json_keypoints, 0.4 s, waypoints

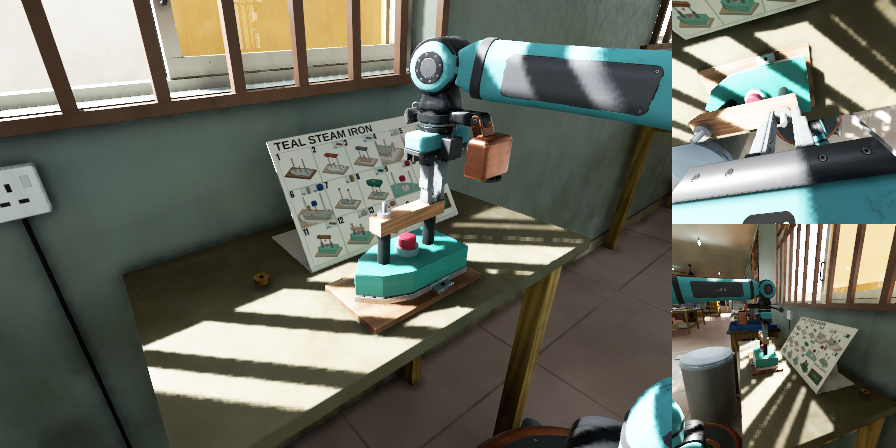R 413 149 180, 0 0 -100, 15 -99 0, 22. Camera -101 584 448, 82 -37 -44, -43 -90 -5
{"arm": {"points": [413.0, 149.5, 299.7, 410.0, 170.4, 179.8, 416.2, 128.6, 179.7]}}

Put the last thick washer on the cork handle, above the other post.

{"arm": {"points": [412.6, 149.4, 299.1, 409.1, 176.4, 179.1, 417.1, 122.6, 179.1]}}
